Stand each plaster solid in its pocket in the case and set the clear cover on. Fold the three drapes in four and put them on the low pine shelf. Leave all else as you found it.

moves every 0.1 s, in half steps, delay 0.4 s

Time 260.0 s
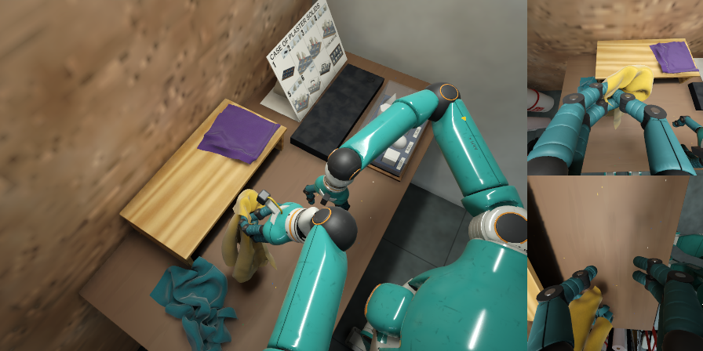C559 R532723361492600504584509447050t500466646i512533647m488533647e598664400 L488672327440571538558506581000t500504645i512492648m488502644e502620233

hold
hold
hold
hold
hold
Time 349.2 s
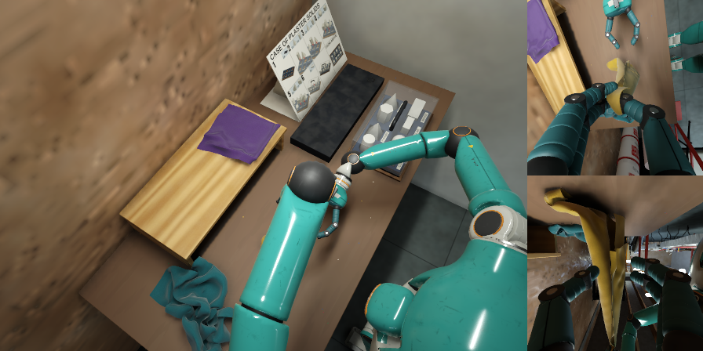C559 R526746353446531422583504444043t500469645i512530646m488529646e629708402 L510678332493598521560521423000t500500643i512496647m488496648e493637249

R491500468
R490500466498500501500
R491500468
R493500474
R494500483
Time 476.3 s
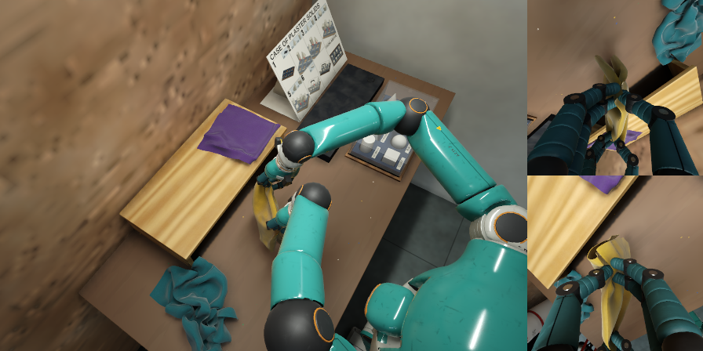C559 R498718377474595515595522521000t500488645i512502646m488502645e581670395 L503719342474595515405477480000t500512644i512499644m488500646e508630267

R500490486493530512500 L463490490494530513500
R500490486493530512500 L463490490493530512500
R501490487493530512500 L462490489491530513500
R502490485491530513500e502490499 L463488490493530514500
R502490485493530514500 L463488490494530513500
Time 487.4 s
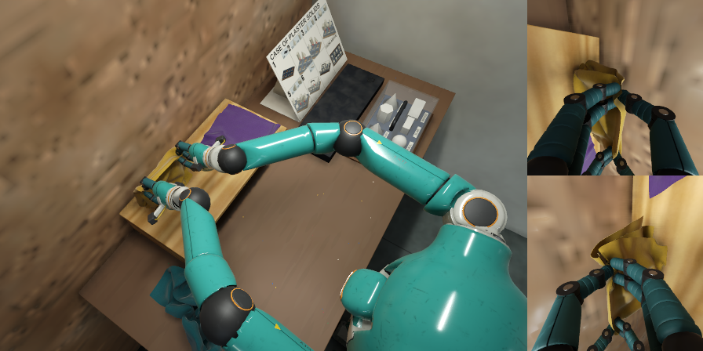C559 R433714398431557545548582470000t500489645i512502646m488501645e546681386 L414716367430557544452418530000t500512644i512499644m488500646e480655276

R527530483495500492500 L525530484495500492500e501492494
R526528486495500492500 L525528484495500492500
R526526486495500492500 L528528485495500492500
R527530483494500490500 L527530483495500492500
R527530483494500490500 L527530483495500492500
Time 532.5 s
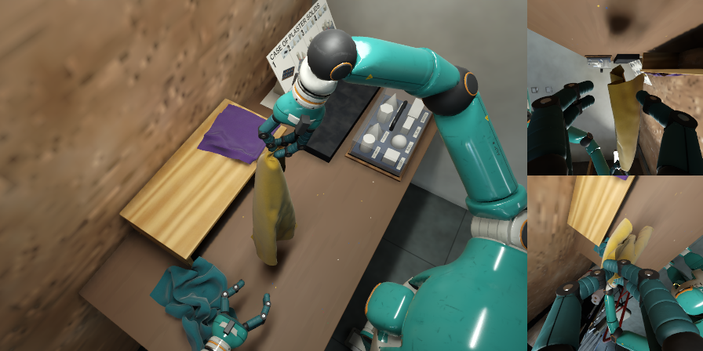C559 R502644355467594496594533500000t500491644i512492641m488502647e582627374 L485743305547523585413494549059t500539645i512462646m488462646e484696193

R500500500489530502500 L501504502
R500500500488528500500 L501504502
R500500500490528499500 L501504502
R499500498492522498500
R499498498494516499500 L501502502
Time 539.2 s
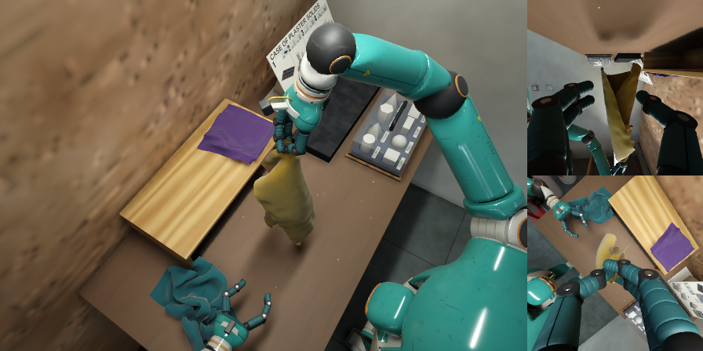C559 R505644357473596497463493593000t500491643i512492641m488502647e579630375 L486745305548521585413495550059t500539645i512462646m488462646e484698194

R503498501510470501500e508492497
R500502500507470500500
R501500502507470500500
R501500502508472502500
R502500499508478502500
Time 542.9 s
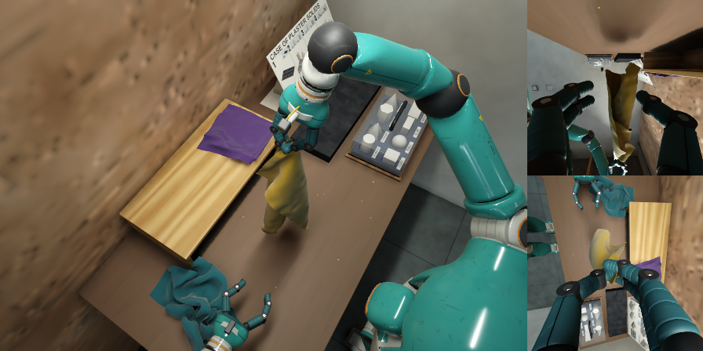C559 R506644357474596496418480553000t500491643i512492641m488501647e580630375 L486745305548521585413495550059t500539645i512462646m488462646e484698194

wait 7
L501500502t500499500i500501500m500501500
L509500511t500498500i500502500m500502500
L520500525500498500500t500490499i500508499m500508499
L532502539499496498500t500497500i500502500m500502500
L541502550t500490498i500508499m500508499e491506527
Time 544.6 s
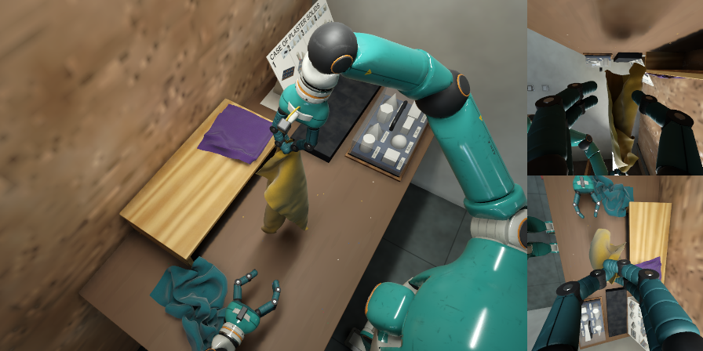C559 R506644357474596496418480553000t500491643i512492641m488501647e580630375 L493745315547520586412496548045t500530644i512469646m488469646e483700198

L546502554
L544502555499498498500
L541502557499496498500
L539502558
L536504560
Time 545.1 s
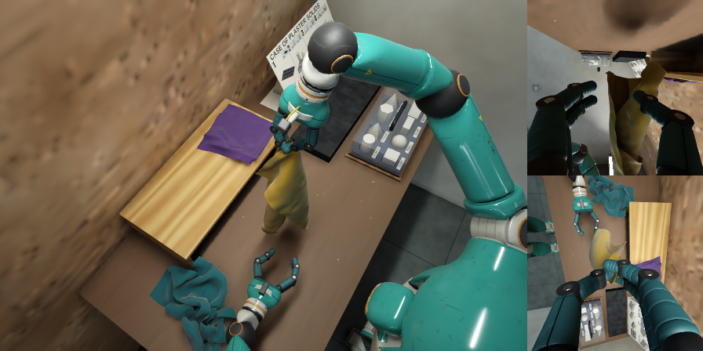C559 R506644357474596496418480553000t500491643i512492641m488501647e580630375 L506745330544520587411499545051t500535645i512466647m488466647e481705208

L532504562
L531504561
L526504550
L517502534
L509500518
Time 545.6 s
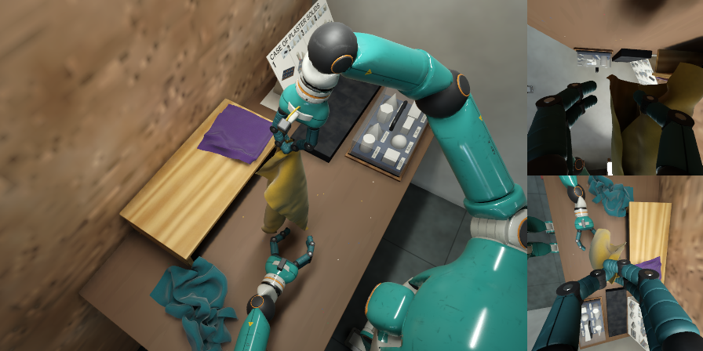C559 R506644357474596496418480553000t500491643i512492641m488501647e580630375 L517746347543520588410500544051t500535645i512466647m488466647e481710223

hold
hold
hold
hold
hold
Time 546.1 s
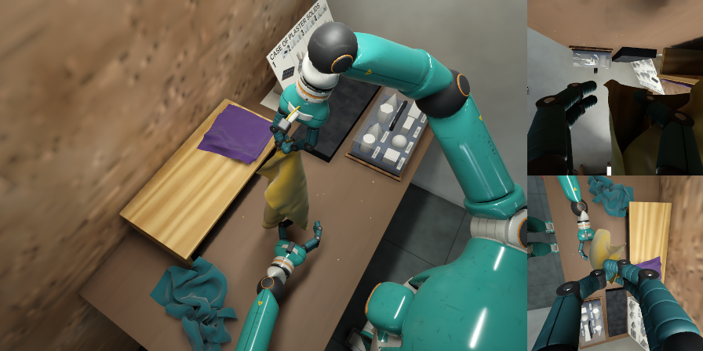C559 R506644357474596496418480553000t500491643i512492641m488501647e580630375 L522747357543521588410500544051t500535645i512466647m488466647e483712235

hold
hold
hold
hold
hold
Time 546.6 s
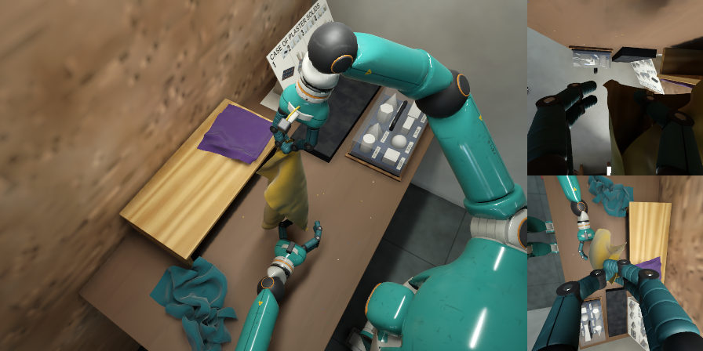C559 R506644357474596496418480553000t500491643i512492641m488501647e580630375 L522747356543521588410500544051t500535645i512466647m488466647e483712235

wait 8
Lt500495500i500505500m500506500
hold
Lt500495500i500505500
Lt500495500i500505500m500506500
Lt500495500i500505500m500506500
Lt500495500i500505500m500506500
Lt500495500i500505500m500506500
Lt500495500i500505500m500506500
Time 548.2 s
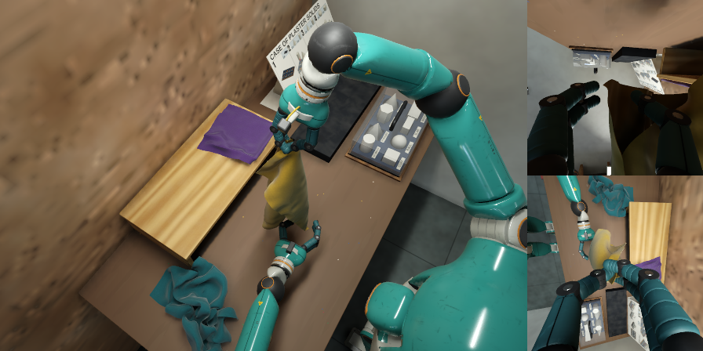C559 R506644357474596496418480553000t500491643i512492641m488501647e580630375 L522747356543521588410500544042t500530645i512471647m488471647e483712235

Lt500495500i500505500m500506500
Lt500495500i500505500m500506500
Lt500495500i500505500m500506500
Lt500495500i500505500m500506500
Lt500495500i500505500m500506500
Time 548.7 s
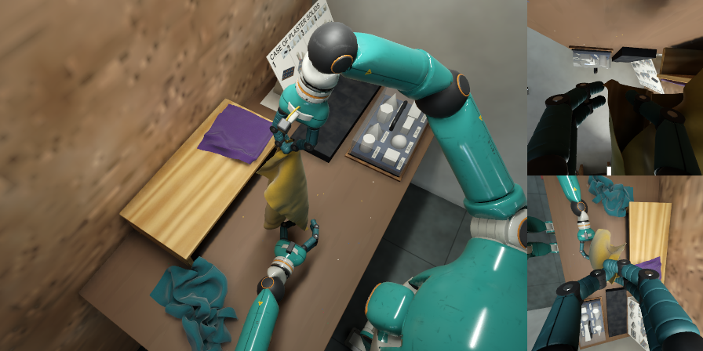C559 R506644357474596496418480553000t500491643i512492641m488501647e580630375 L522747356543521588410500544027t500523645i512478647m488480647e483712235

Lt500495500i500505500m500506500
Lt500495500i500505500m500506499
Lt500495500i500505500m500506499
Lt500495500i500506500
Lt500495500i500506500m500505500
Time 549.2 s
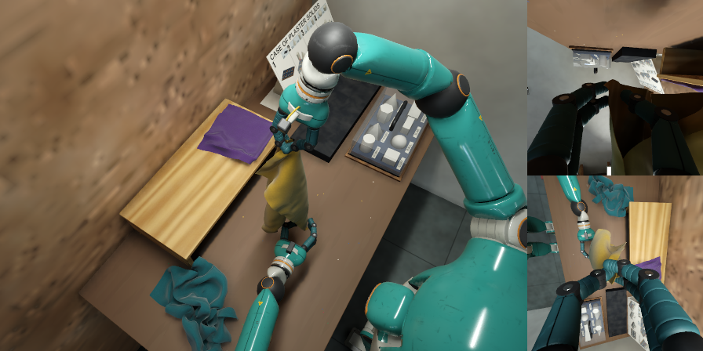C559 R506644357474596496418480553000t500491643i512492641m488501647e580630375 L522747356543521588410500544012t500515645i512485647m488488647e483712235

Lt500495500i500506500m500505500
Lt500495500i500506500
Lt500493499i500506499
Lt500490495i500507496m500509496
Lt500480489i500515492m500517492
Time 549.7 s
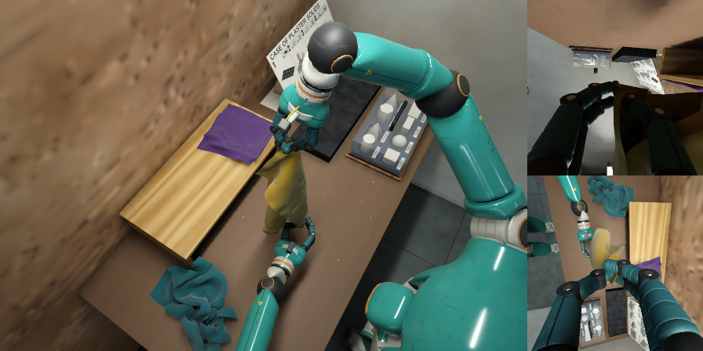C559 R506644357474596496418480553000t500491643i512492641m488501647e580630375 L522747356543521588410500544000t500508646i512492647m488495647e483712235

Lt500472483i500521488m500524487
Lt500472483i500521489m500524487
hold
hold
hold
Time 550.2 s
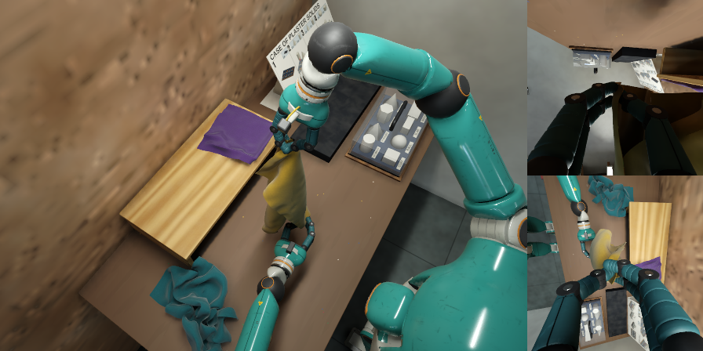C559 R506644357474596496418480553000t500491643i512492641m488501647e580630375 L522747356543521588410500544000t500507647i512496647m488495648e483712235

hold
hold
hold
hold
hold
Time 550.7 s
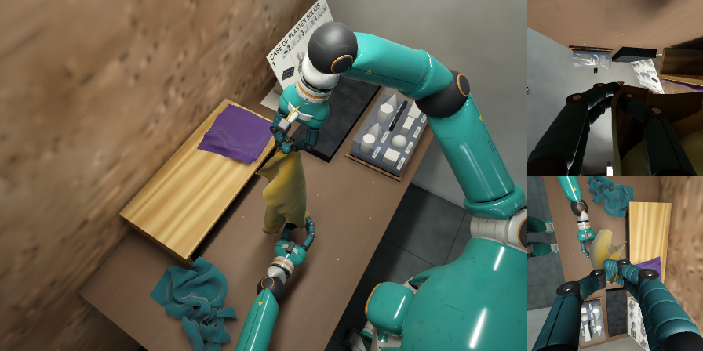C559 R506644357474596496418480553000t500491643i512492641m488501647e580630375 L522747356543521588410500544000t500507646i512498646m488496648e483712235

hold
hold
hold
hold
hold
hold
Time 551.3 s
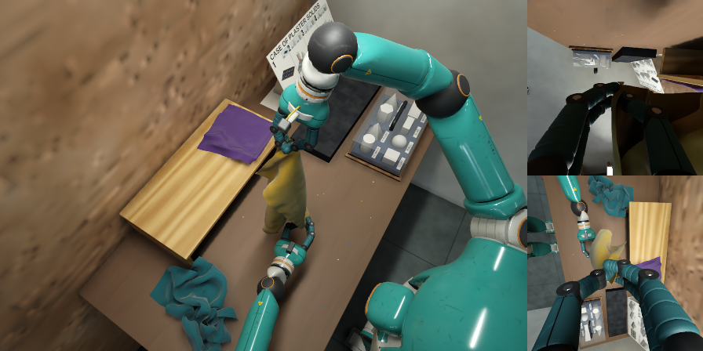C559 R506644357474596496418480553000t500491643i512492641m488501647e580630375 L522747356543521588410500544000t500507646i512498646m488496648e483712235

hold
hold
hold
hold
hold
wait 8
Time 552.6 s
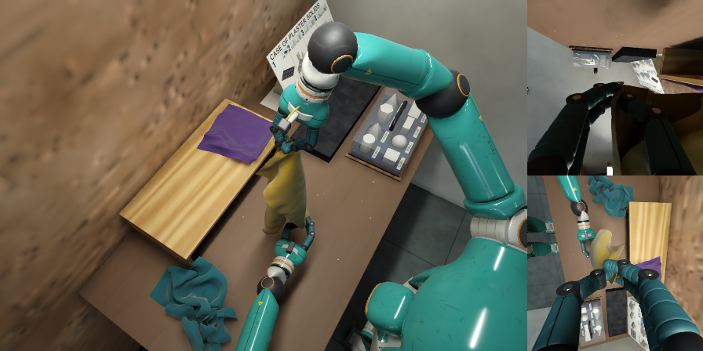C559 R506644357474596496418480553000t500491643i512492641m488501647e580630375 L522747356543521588410500544000t500507646i512498646m488496648e483712235

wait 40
R513500509498500501500 L491496486498502501500
R523500518496500500500 L483490468497502502500
R535498530493500500500 L472482452496504505500
R544498536490498499500 L466478439495506508500
R549500540490498499500 L461474435494506509500
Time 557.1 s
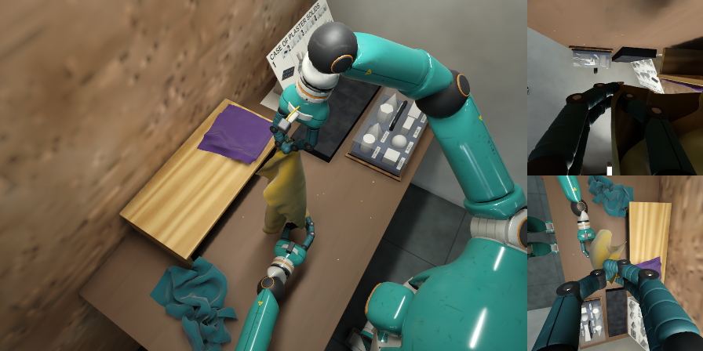C559 R506644357474596496418480553000t500491643i512492641m488501647e580630375 L522747356543521588410500544000t500507646i512498646m488496648e483712235

R552502541490500499500 L461474435493506507500
R551504539490500499500 L464470435493504507500
R546508535491498501500 L468466435491504508500
R542512530490498504500e553514528 L472460437486502509500
R540514527490500504500e554514525 L474454441483502511500
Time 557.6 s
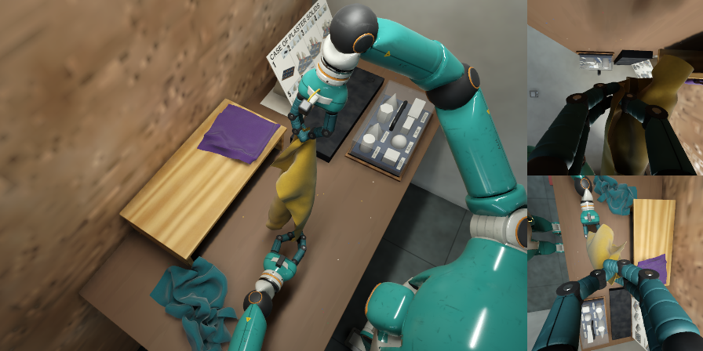C559 R516644365473596489417483554000t500491643i512492641m488502647e589633384 L514742343545527585412497547000t500507646i512498646m488496648e478700223

R539518525492500505500e549522526 L477450441481500512500e516384469
R537524524493498504500 L478450443480500513500e524388471
R538526523493498504500 L479444445480500513500e531396471
R537532522490500504500 L481442448479500511500
R535536518490500504500 L485438453479500511500
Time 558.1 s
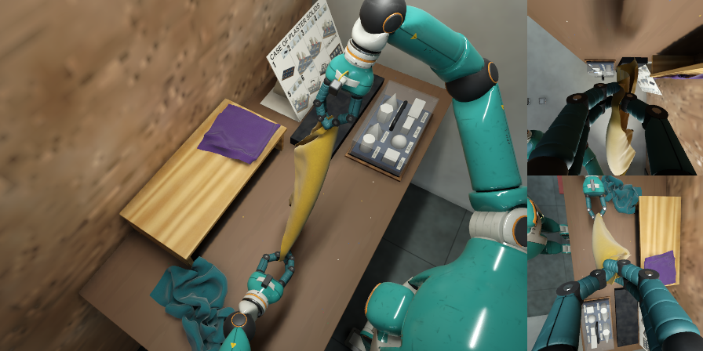C559 R528646374471594481418486555000t500491643i512492641m488502647e603637392 L505732325544540581413495550000t500507646i512499646m488496648e478677209

R536540515493498504500 L486434455480500513500
R533546515493498504500 L489432457480500513500
R531548511493500504500 L492430460479500511500
R529554508493500504500 L493428467479500511500
R528560504492498503500 L495426470478500514500e530468484
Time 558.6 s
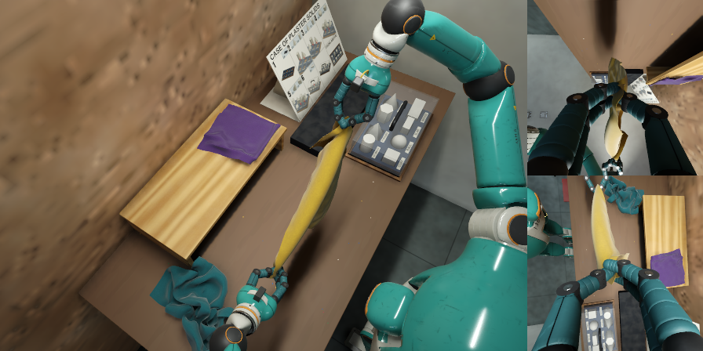C559 R539654380467591474418486555000t500491643i512492641m488502647e618645398 L499717309537559572414494550000t500507646i512499646m488496648e487649200

R525564503494500502500 L497422476478500514500e523476488
R523564500495500503500 L499424479479500511500e518478498
R519552500 L499438484484500508500e511484503
R513538501498500501500 L500456488488500507500e508488502
R506518498498500501500 L500476496
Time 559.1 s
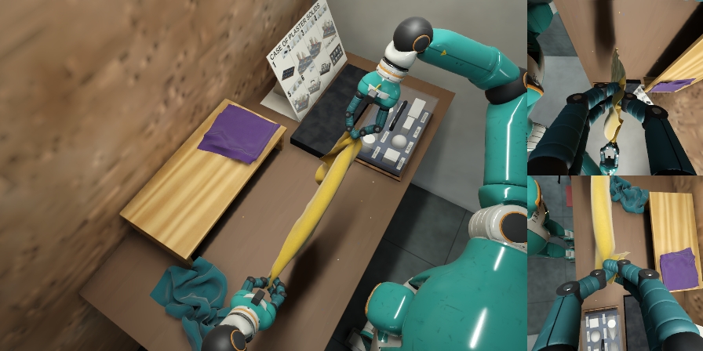C559 R547669383464587468418486556000t500491643i512492641m488502647e634652400 L497698299529576559414493551000t500507646i512499646m488496648e498635193

hold
L500500500
hold
hold
hold
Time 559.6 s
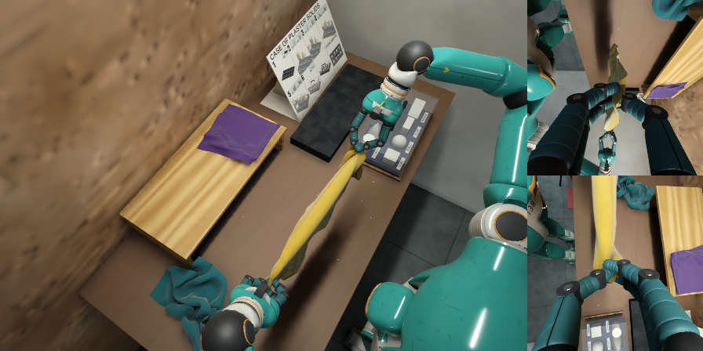C559 R551681382462586465418486556000t500491643i512492641m488502647e644655398 L496683294522585548414493551000t500506646i512499646m488495648e502631193

hold
hold
hold
hold
hold
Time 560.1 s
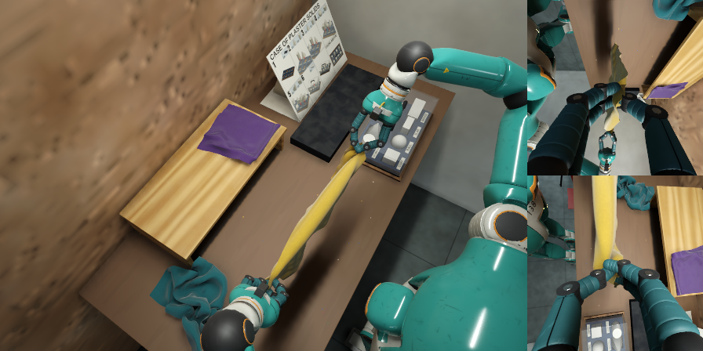C559 R551681382462586465418486556000t500491643i512492641m488502647e644655398 L496683295522585548414493551000t500506646i512499646m488495648e502631193

hold
hold
hold
hold
hold
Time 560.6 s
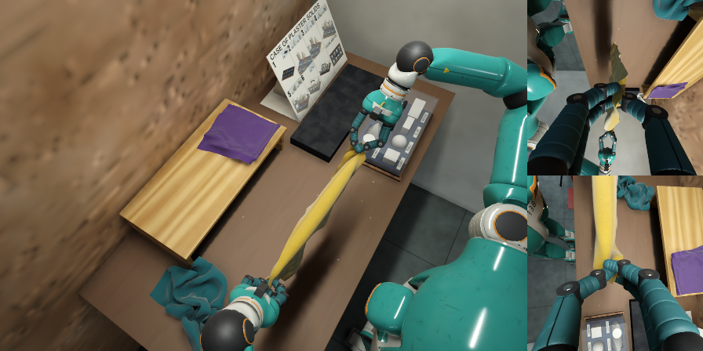C559 R551681382462586465418486556000t500491643i512492641m488502647e644655398 L496683295522585548414493551000t500506646i512499646m488495648e502631193

hold
hold
hold
hold
hold
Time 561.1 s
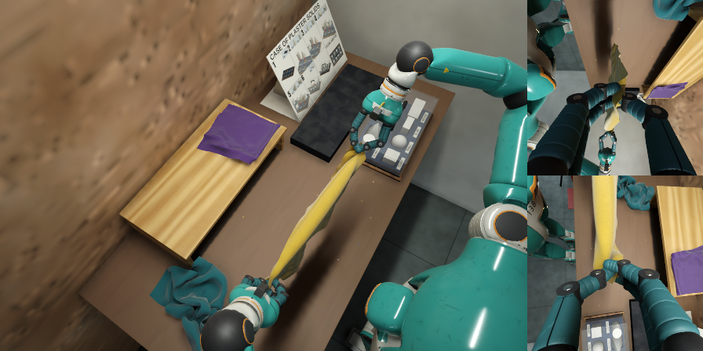C559 R551681382462586465418486556000t500491643i512492641m488502647e644655398 L496683295522585548414493551000t500506646i512499646m488495648e502631193

hold
hold
hold
hold
hold
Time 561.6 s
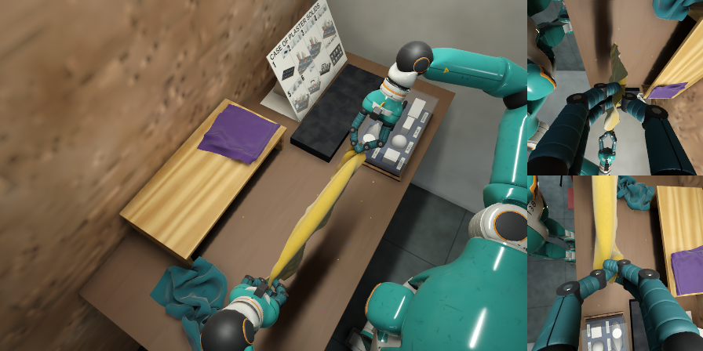C559 R551681382462586465418486556000t500491643i512492641m488502647e644655398 L496683295522585548414493551000t500506646i512499646m488495648e502631193

hold
hold
hold
hold
hold
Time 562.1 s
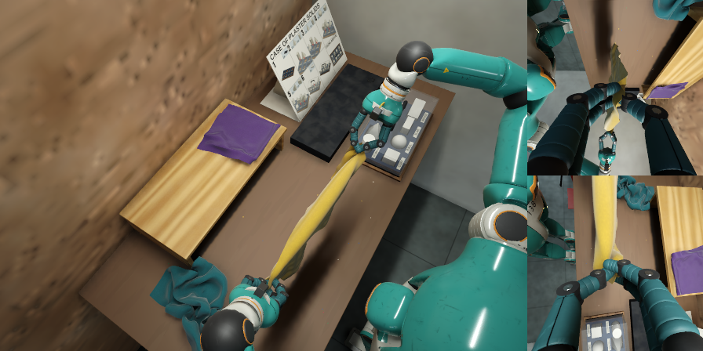C559 R551681382462586465418486556000t500491643i512492641m488502647e644655398 L496683295522585548414493551000t500506646i512499646m488495648e502631193

hold
hold
hold
hold
hold
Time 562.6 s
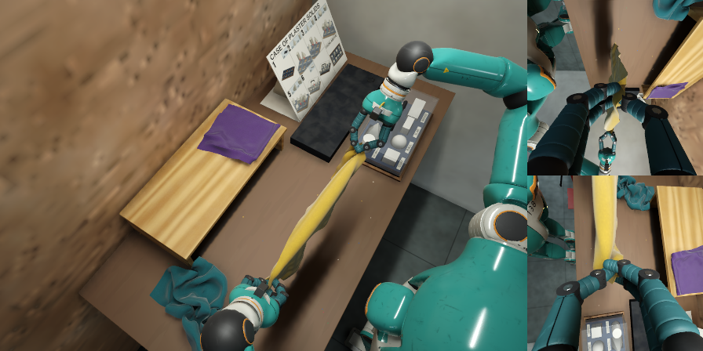C559 R551681382462586465418486556000t500491643i512492641m488502647e644655398 L496683295522585548414493551000t500506646i512499646m488495648e502631193

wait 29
R509512499499498498500 L508510497
R517524497500498496500 L516524495497500499500
R527538495498498494500 L524540490
R533550493497498492500 L532550487496502500500
R538556493499498491500 L535554488
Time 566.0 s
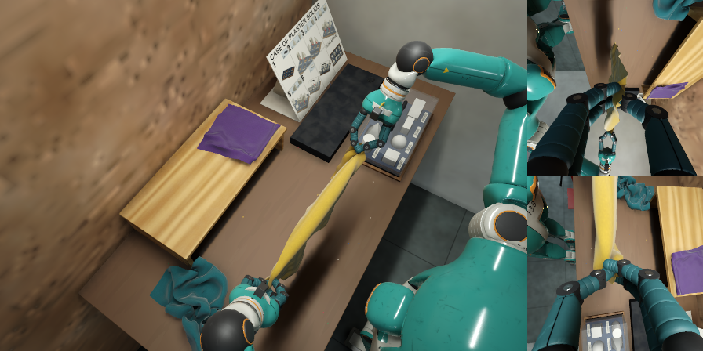C559 R551681382462586465418486556000t500491643i512492641m488502647e644655398 L496683295522585548414493551000t500506646i512499646m488495648e502631193

R535556495499498491500 L530554491497500499500
R521558503498498494500 L516558499497500499500
R503558512500498496500 L501560509
R483554522 L482554521499500503500e484498534
R467548530501500502500 L468546527
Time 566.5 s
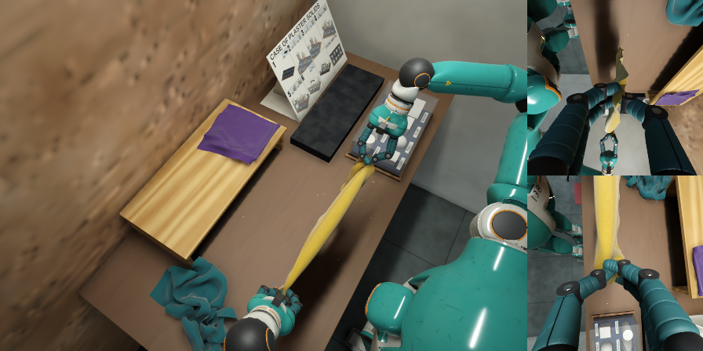C559 R560694380468588463417493555000t500491643i512492641m488502647e650656396 L505696292523586546415495552000t500506646i512499646m488495648e501633191

R459542533503502505500 L461542532502498503500
R459540533503502505500 L457542534503498505500
R457536534e466512517 L456538532503498505500
R455536533503500505500e462510515 L455536533502498503500
R452534533504502507500 L453534534503498505500
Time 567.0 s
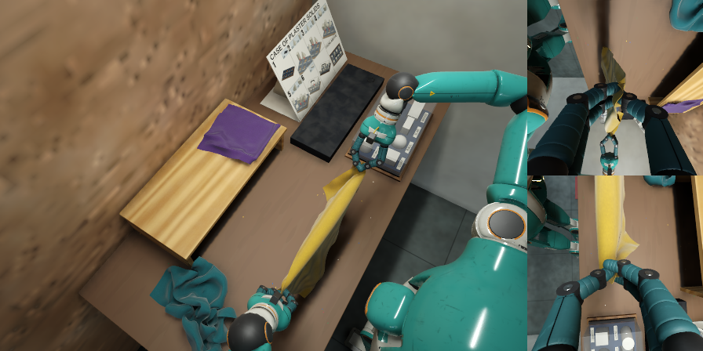C559 R557709386470588463416494554000t500491643i512492641m488502647e649658398 L501711296522587545415495552000t500506646i512499646m488495648e497634198

R454534532504502507500 L452534533504498507500
R452528533504502507500 L449526532505498508500
R449526532504502507500 L451526531504498507500
R448528530505502508500 L449526532504496507500
R448526530505504508500 L448528530505496508500
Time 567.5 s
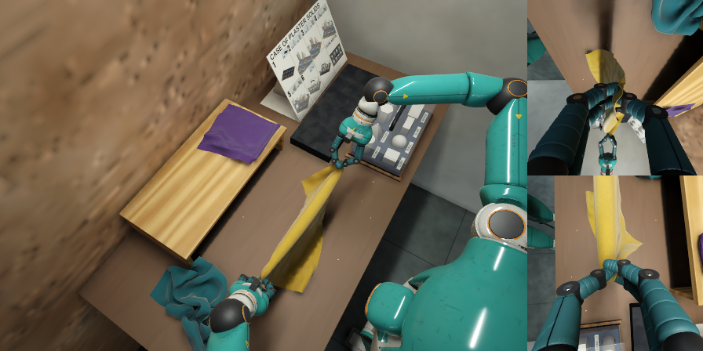C559 R544719395466588466417489555000t500491643i512492641m488502647e638662402 L489721306518586548414490551000t500506646i512499646m488495648e490638210

R449526532504504507500 L449526532505498508500
R451526531504502507500 L451524531504498507500
R459522526504502507500 L459520526503498505500
R471514518503502505500 L471514518505498504500
R486506509 L484506508
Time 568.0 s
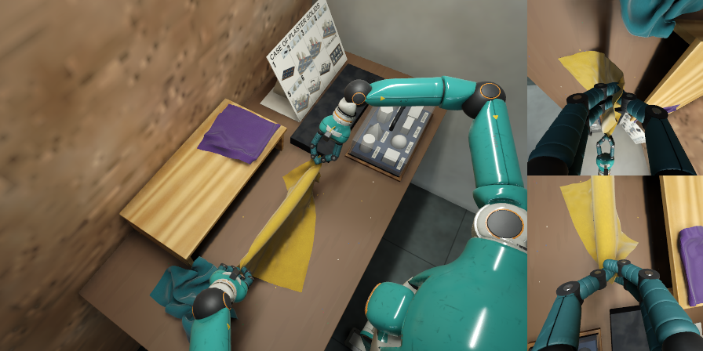C559 R530727404460586470419482556000t500491643i512492641m488502647e627668405 L475729314511585552414481548000t500506646i512499646m488495648e485644218

R497502502
hold
hold
hold
L500500500
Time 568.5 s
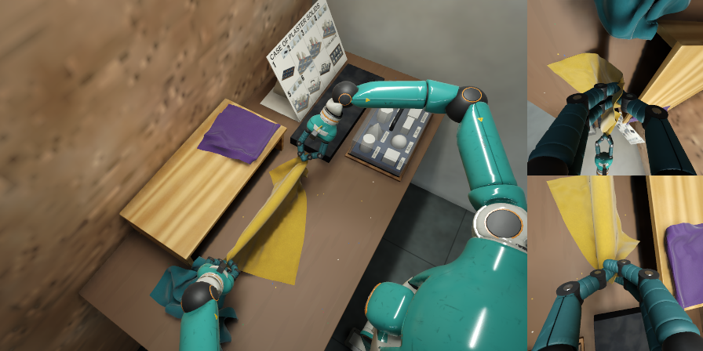C559 R522731409456585472421477557000t500491643i512492641m488502647e619673406 L466733320507584554415477547000t500506646i512499646m488495648e482650224

hold
hold
hold
hold
hold
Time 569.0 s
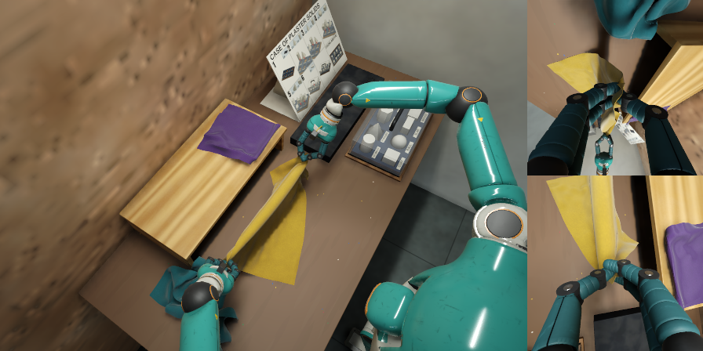C559 R522731409456585473421477557000t500491643i512492641m488502647e619673406 L466733320507584554415477547000t500506646i512499646m488495648e483650224

hold
hold
hold
hold
hold
hold
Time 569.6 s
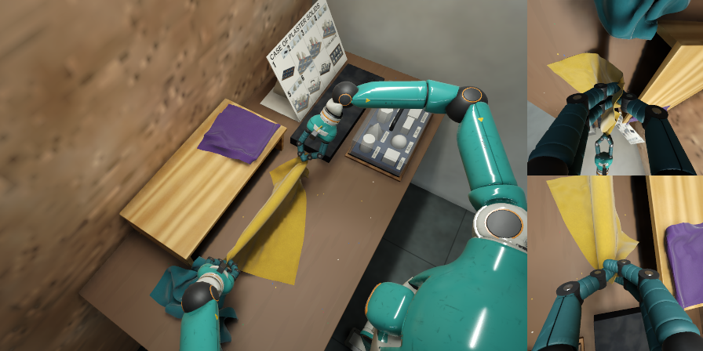C559 R522731409456585473421477557000t500491643i512492641m488502647e619673406 L467733320507584554415477547000t500506646i512499646m488495648e482650224

hold
hold
hold
hold
hold
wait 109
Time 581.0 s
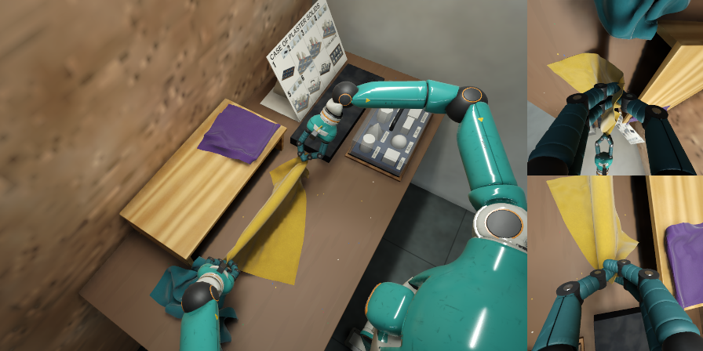C559 R522731409456585473421477557000t500491643i512492641m488502647e619673406 L467733320507584554415477547000t500506646i512499646m488495648e482650224

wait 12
R505510497 L504510495
R511522491499498498500 L511522491499500498500
R516534485500498496500e507500500 L516536485495500496500
R521542480498498494500 L520542483495502496500e498508504
R522544479497500495500 L521546480497502495500e496512500
R524546478497500495500 L522546479497500495500
R526548477496498493500 L526550477496502493500
R526542477497498495500 L526542477496502493500
